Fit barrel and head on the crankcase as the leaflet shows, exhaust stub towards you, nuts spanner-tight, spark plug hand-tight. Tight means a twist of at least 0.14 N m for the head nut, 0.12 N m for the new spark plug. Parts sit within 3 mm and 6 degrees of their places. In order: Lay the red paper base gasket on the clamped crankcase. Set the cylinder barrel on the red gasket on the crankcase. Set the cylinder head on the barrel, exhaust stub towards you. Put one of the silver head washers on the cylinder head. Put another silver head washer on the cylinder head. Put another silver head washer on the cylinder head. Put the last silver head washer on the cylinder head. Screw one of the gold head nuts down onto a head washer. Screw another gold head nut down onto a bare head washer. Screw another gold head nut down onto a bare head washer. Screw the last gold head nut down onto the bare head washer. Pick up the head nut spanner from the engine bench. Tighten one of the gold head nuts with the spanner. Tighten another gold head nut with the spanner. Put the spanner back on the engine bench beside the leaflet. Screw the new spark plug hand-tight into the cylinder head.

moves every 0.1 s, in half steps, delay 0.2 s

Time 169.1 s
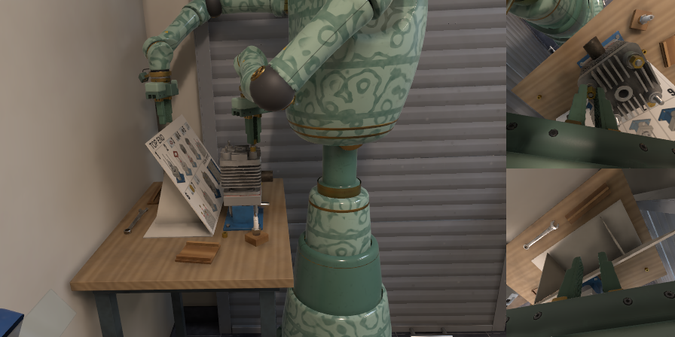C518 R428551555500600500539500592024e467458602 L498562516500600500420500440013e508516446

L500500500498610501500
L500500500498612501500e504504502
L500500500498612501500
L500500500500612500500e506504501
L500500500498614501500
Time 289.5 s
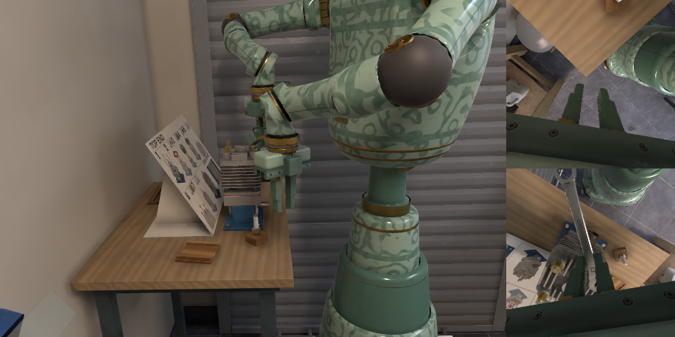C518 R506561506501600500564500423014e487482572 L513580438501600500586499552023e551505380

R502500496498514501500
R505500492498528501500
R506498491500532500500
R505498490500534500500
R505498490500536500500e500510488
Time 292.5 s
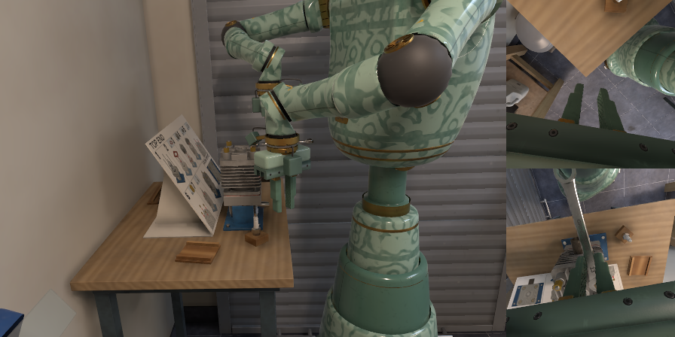C518 R509558500499600499505499400014e487488567 L513580438501600500586499552023e551505380

R476498525500432500500
R473500527500430500500
R475498528500428500500
R474498526500426500500
R473498527500426500500e506466520
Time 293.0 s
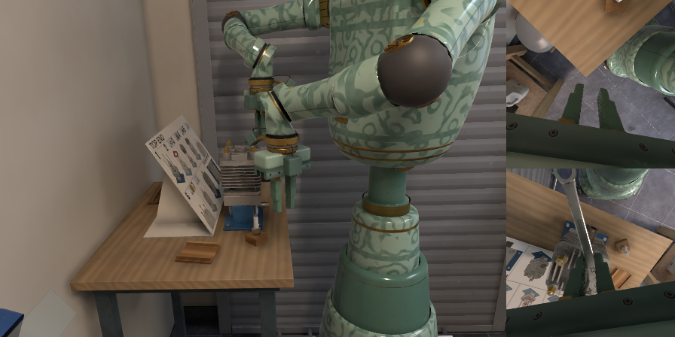C518 R504557506500600500559500419014e487480573 L513580438501600500586499552023e551505380

R473498527500428500500e506464520
R473498527500428500500
R474500526503428501500
R473500527503426501500
R474498526500426500500
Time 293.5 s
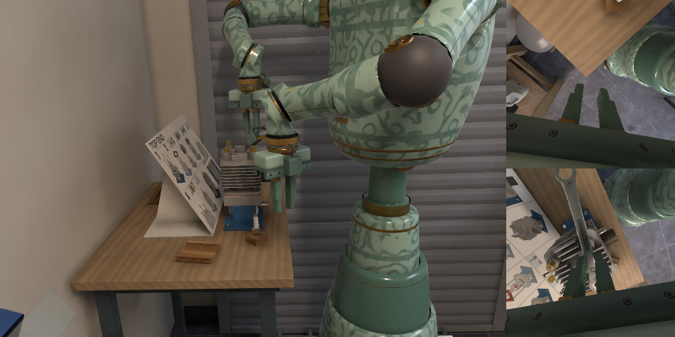C518 R496556514500600499597500475014e489472579 L513580438501600500586499552023e551505380

R474498526500428500500
R473498527500428500500
R474498526500428500500e511494521
R476500525501430502500e511504521
R476506522501438502500e509510518
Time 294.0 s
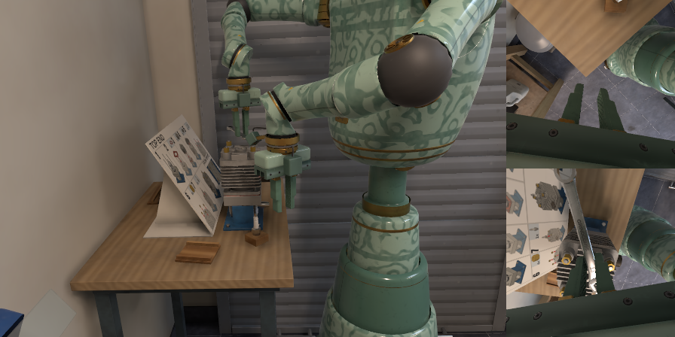C518 R489557521501600499591500542014e491466584 L513580438501600500586499552023e551505380

R484520515500458500500e505516511
R492530510500476500500e500522500
R498522504501488502500
hold
hold
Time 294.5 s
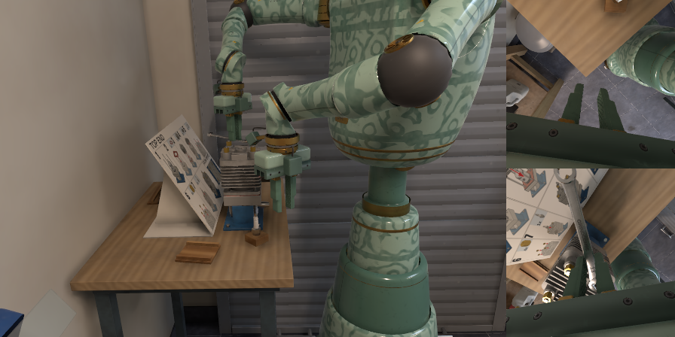C518 R484561525500600500566500575014e493469588 L513580438501600500586499552023e551505380

hold
R503498501500502500500
R506498501499504498500
R509498499499506498500
R509498496
R509498496
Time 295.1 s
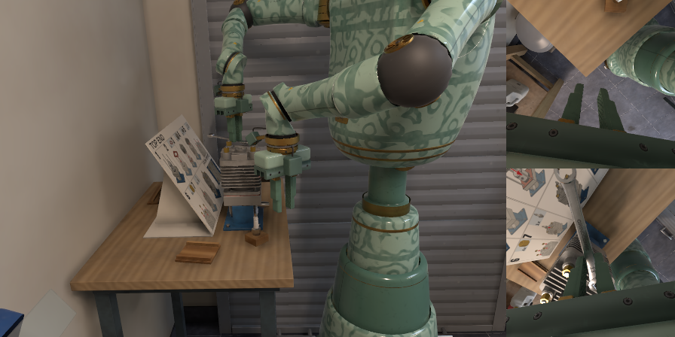C518 R485562525500600499567500574014e493470588 L513580438501600500586499552023e551505380

R509498496
R511500495
R514500493
R502498499500500500500
hold
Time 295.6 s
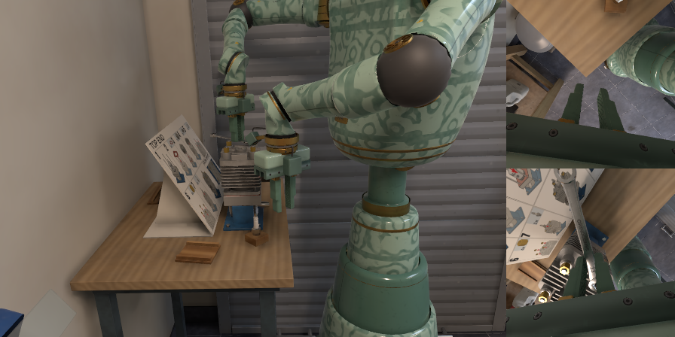C518 R486561525500600500568500573014e493470587 L513580438501600500586499552023e551505380

R497498502500500500500
hold
hold
hold
R494500502
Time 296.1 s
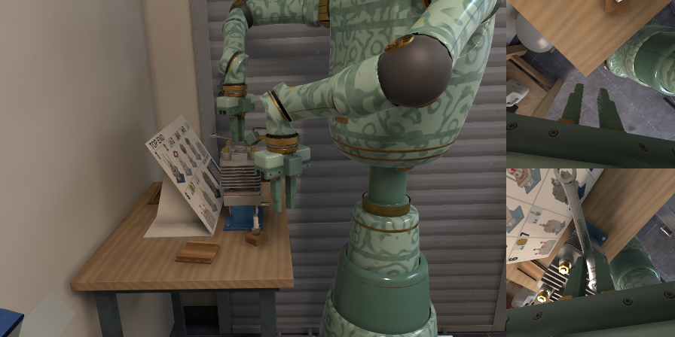C518 R487561525500600500568500573014e493470587 L513580438501600500586499552023e551505380

R487500506502500499500
R489500505
hold
hold
R503498501
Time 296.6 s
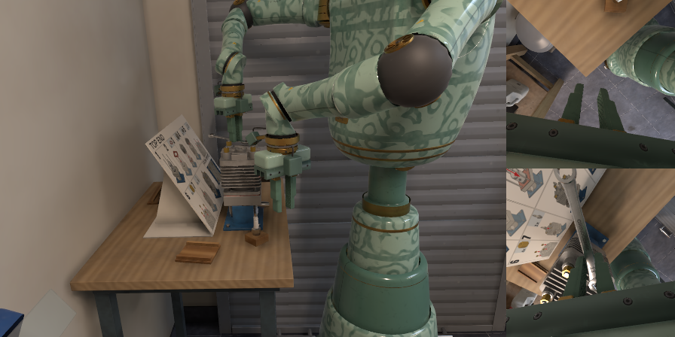C518 R485562526501600500568499573014e493470587 L513580438501600500586499552023e551505380

hold
hold
R502498499500498500500
R505500497500496500500
R509500496498496501500
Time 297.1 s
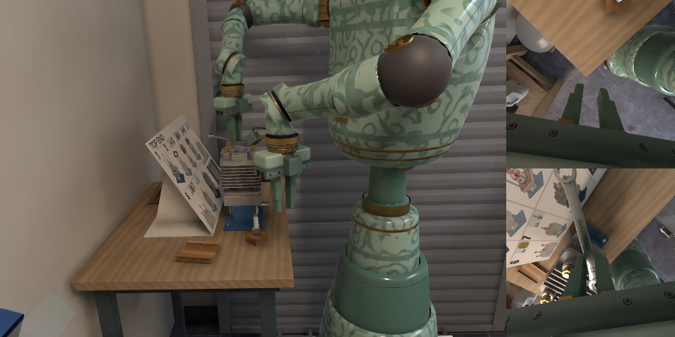C518 R485562526501600500568499574014e493470587 L513580438501600500586499552023e551505380

R509500496
R509498496
R509498496
R511498495
R509500496
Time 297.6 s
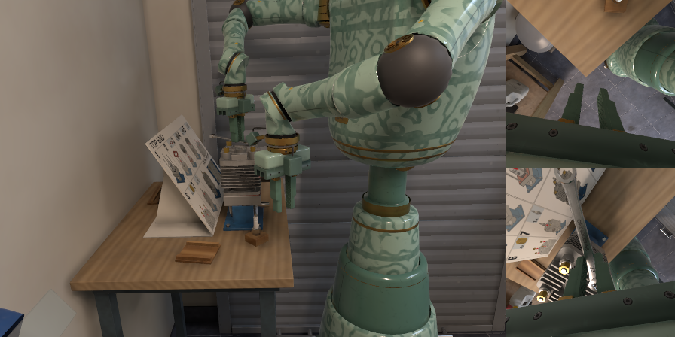C518 R487562525500600499566500575014e493470587 L513580438501600500586499552023e551505380

R509500496
R509498496
R508498497
hold
hold
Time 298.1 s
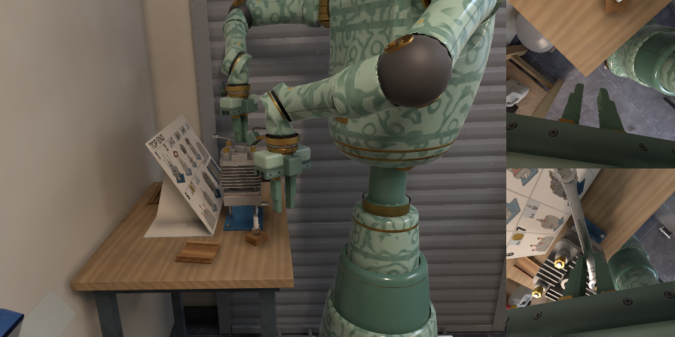C518 R489562523501600500566500575014e493470587 L513580438501600500586499552023e551505380

hold
R505498504502512499500
R508498509502526499500
R511500510500532500500
R511500510500532500500
R511498510502532499500
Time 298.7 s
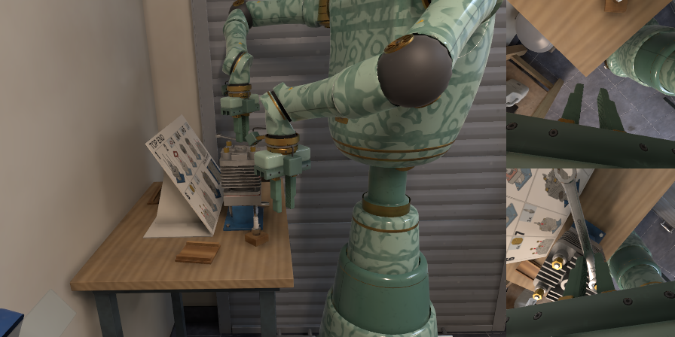C518 R490562524501600500573499568014e493471587 L513580437501600500586499552023e551505380

R513498508502534499500
R513500508502534499500
R513500506502534499500
R513498506502536499500
R513500506500536500500
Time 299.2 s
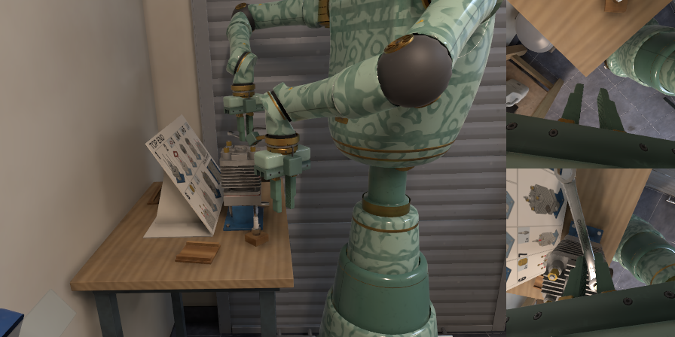C518 R493562526501600500590500544014e495473591 L513580438501600500586499552023e551505380

R515500505500534500500
R514498503500530500500
R508498502500520500500
hold
hold
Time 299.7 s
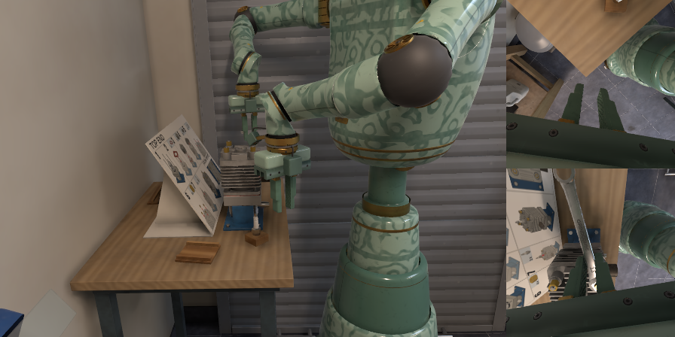C518 R496562527500600500599500516014e497475593 L513580438501600500586499552023e551505380

R500500500500494500500
R497498499500486500500
R497492499500486500500
R497484499500490500500
R494474506
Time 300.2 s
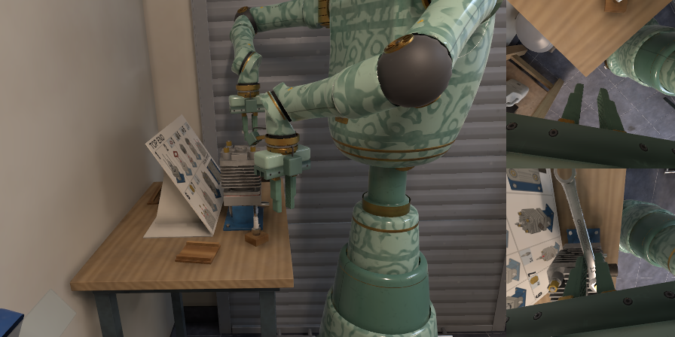C518 R496562527501600500598500517014e497475593 L513580438501600500586499552023e551505380

R489464509
R480450499
R471436485
R466428477e489458483
R465428475
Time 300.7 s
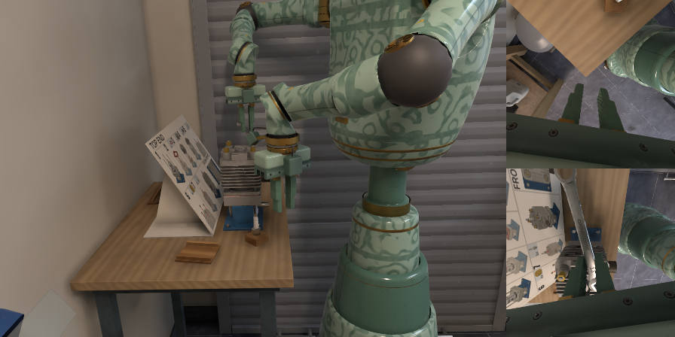C518 R493553528500600500598500522014e498471595 L513580438501600500586499552023e551505380

R471440481
R480458487
R490476492
hold
hold
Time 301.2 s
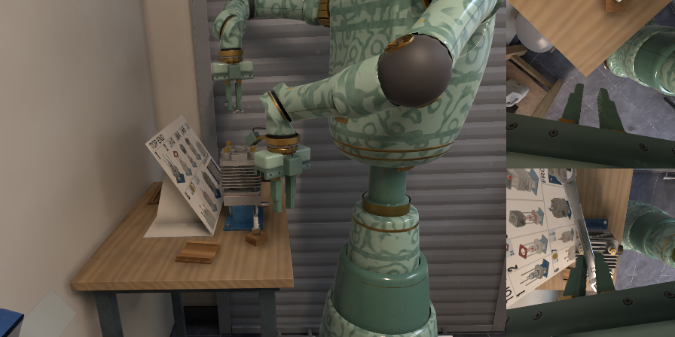C518 R485537523501600500598499522014e496462592 L513580438501600500586499552023e551505380

hold
hold
hold
R501500502
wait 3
B501498504
B504492515
B508484531
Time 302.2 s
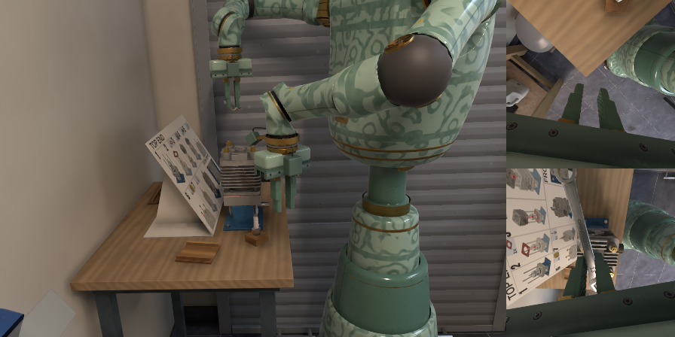C518 R484536523500600500598500522014e496462591 L513580438501600500586499552023e551505380

R497502502 B513476546
B516470558
B519467566
B520465569
B519466567
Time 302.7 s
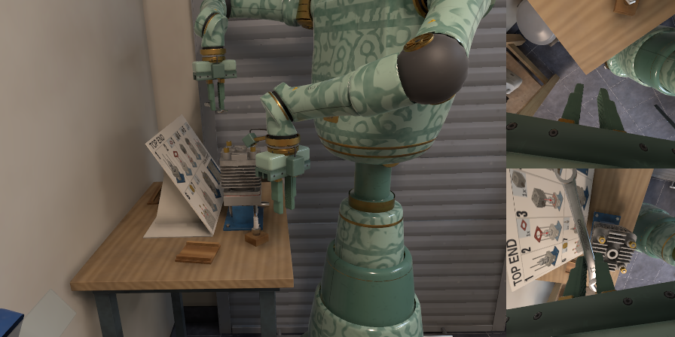C518 R472537515500600500593500537014e476462586 L513580436501600500577499564023e559505384

B517468563
B515472555
B511479541
B507487526
hold
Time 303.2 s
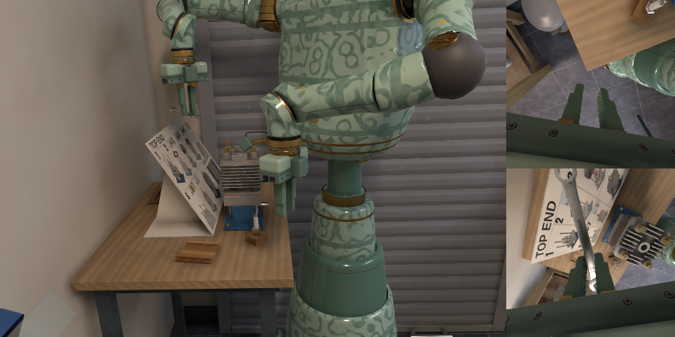C518 R455537501501600500582499557014e442462570 L514580433501600500560499580023e571505393

hold
hold
hold
hold
hold
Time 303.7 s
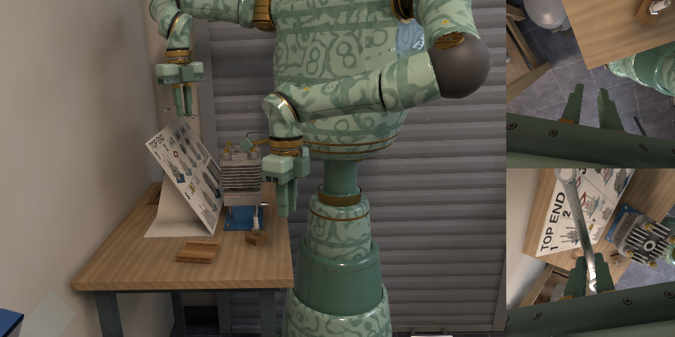C518 R454536499500600500580500559014e436462566 L514580432501600501557499582023e573505395

hold
R504498499500498500500
R506502499500488500500
R510506496500476500500
R517510493500460500500
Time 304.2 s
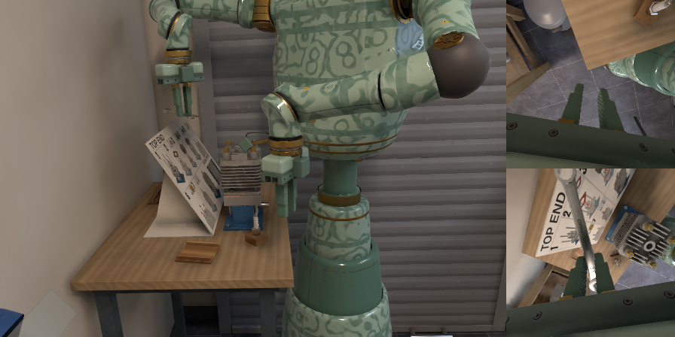C518 R454537498501600500579500561014e436462566 L514580432501600501557499582023e573505395

R523512490500446500500
R528516487500434500500
R530518487500426500500
R532518487500422500500
R532518487500422500500
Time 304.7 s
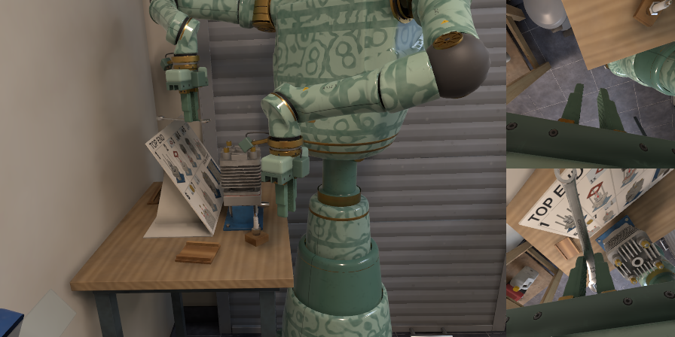C518 R459540496500600500543499590014e436462561 L514580432501600500557499582023e573505395

R532518485500422500500
R530518485500424500500
R530518487500424500500
R532518487500422500500
R532518487500422500500
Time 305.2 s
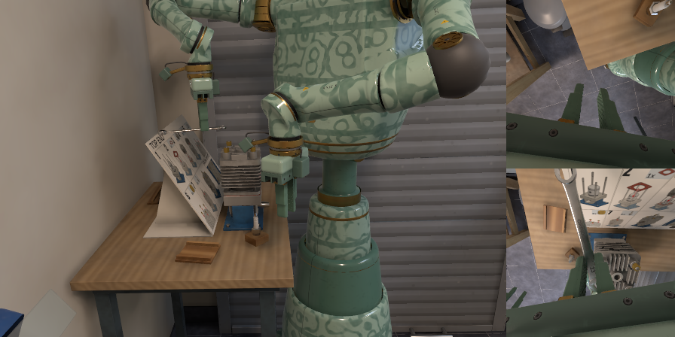C518 R467546492500600501471500596014e436461551 L514580432501600500557499582023e573505395

R532518487500422500500
R530518485500424498500
R530518485500424498500e512490451
R532518487500424500500e514488449
R532518487500424500500e514494451
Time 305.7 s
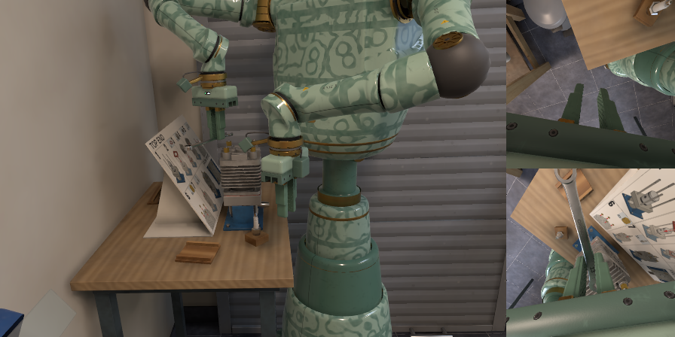C518 R476551488501600501415500552014e437460539 L514580432501600500557499582023e573505395

R530518487500428500500e513500457
R526522488500434500500
R519530493498452500500
R512536496498472500500
R504524499500488500500
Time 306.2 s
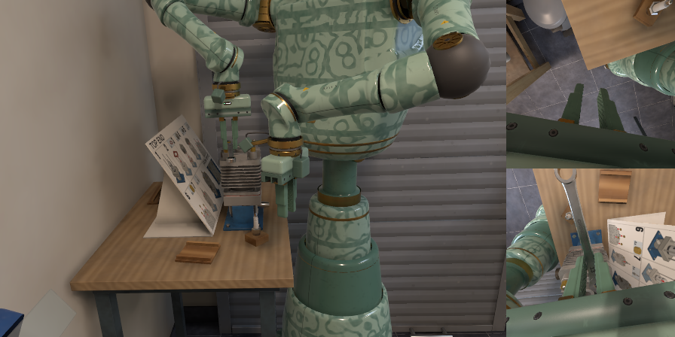C518 R484557485500600501401500489014e441459526 L514580432501600500557499582023e573505395

R502506500
hold
hold
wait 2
R498500500
R496500503500502500500
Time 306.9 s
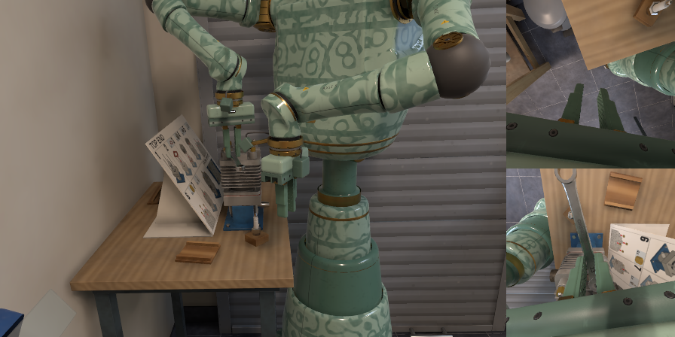C518 R485561485500600501402500480014e442462523 L514580432501600501557499582023e573505395

R495500505
R495500509
R495500509
R497498509
R496500513
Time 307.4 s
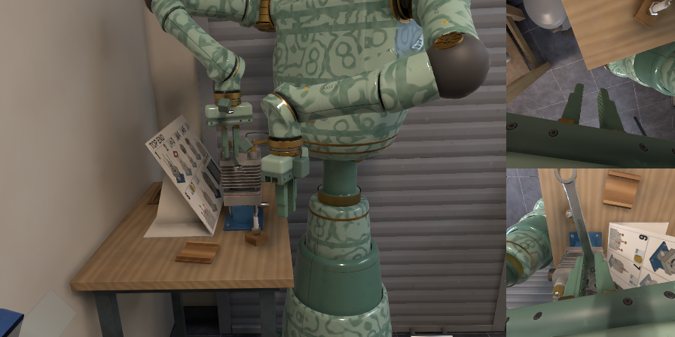C518 R484562486500600501402500481014e441462524 L514580432501600501557499582023e573505395

R492500515
R494498511
R495498509
hold
R498500502
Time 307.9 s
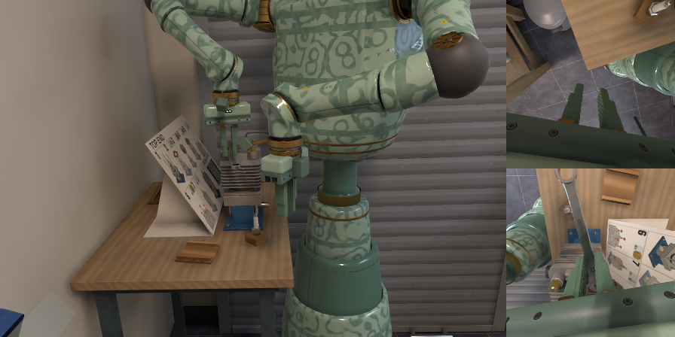C518 R482562488500600501402501481013e441462527 L514580433501600500557499582023e573505395

hold
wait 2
R494498501500514500500
R490498500498528500500
R488498500498532502500
R488500500500532502500
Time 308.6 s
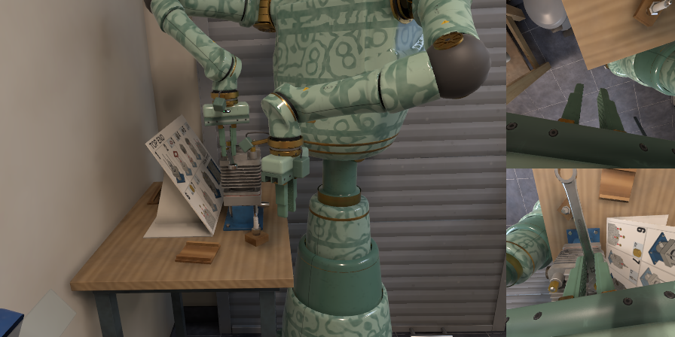C518 R481562489501600501401501488013e440462528 L514580432501600501557499582023e573505395

R488500500500534500500
R486498502500534500500
R486498502500534500500
R487498504500534500500
R487498504500534500500
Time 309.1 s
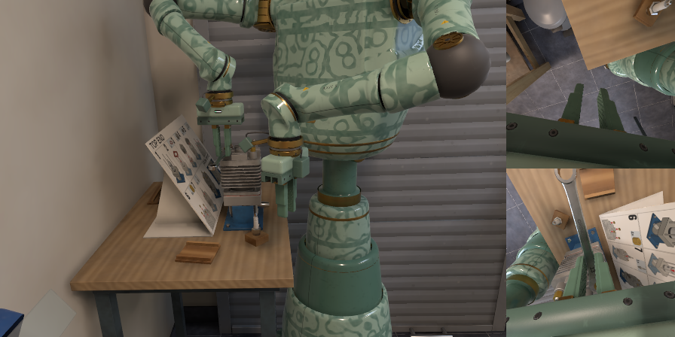C518 R478562488500600501402500519014e439464532 L514580432501600501557499582023e573505395

R487498504500534500500
R489498506500534502500
R489498506500532502500
R493498505500520500500
hold
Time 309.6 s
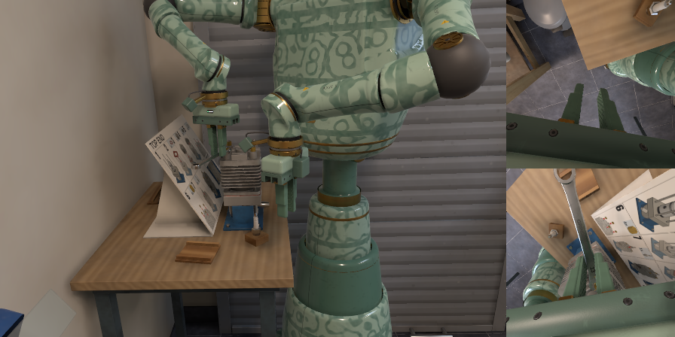C518 R475562489500600501411500546014e437466536 L514580432501600501557499582023e573505395

hold
hold
R502496500500496500500
R504492499500490500500
R503480493
R499472492500500502500
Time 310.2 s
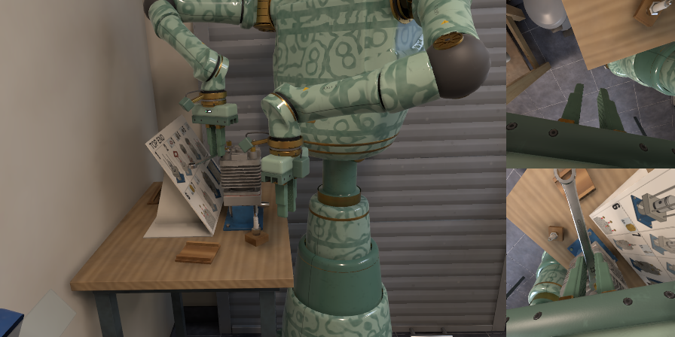C518 R474561489500600500413500549014e437467537 L514580432501600501557499582023e573505395

R493472497500522502500
R487476506500546500500
R482478513500564498500
R481480517500572500500
R479480520500576500500
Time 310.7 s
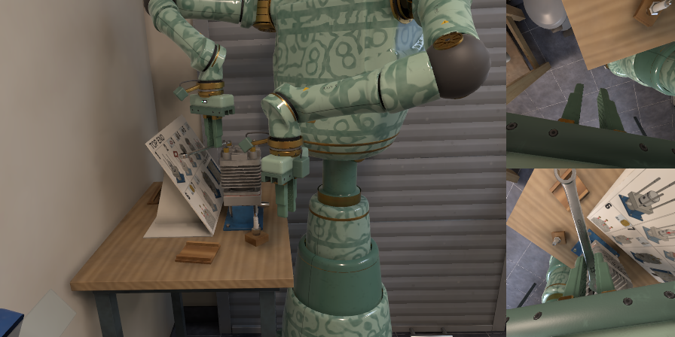C518 R472555489500600501425500566014e437463539 L514580432501600501557499582023e573505395

R479480520500576500500
R481480519500576500500
R481480521500576502500
R479480520500576502500
R479480520500576500500
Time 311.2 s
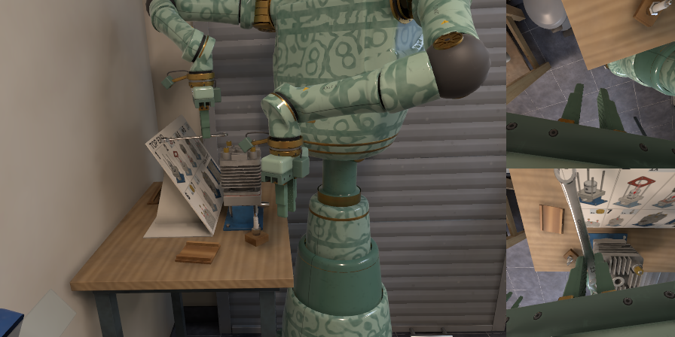C518 R467550494501600501487499599014e435465551 L514580432501600501557499582023e573505395

R481480519500576500500
R481482519500574502500
R479482520500574502500
R479482518498574500500
R477484518500576500500
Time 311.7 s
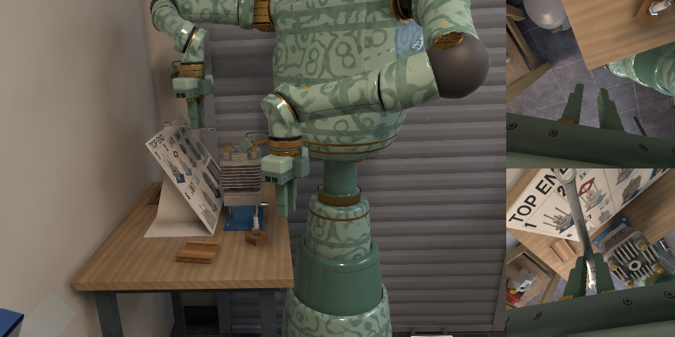C518 R461545499500600501555499583014e435466562 L514580432501600501557499582023e573505395

R476488516500576500500
R474492514500576500500
R472494515500576500500
R470496513500576502500
R470498513500576502500e505504517
